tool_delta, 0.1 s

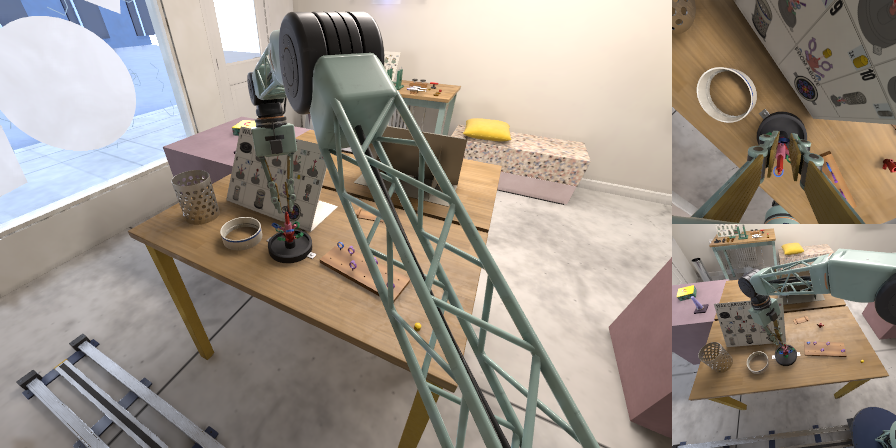R -165 513 802, 8 97 -23, 96 -1 28, 21. Base. Camera 651, 0 59 80, 100 0 0

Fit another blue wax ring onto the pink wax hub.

R498498504500500500479 B500500500
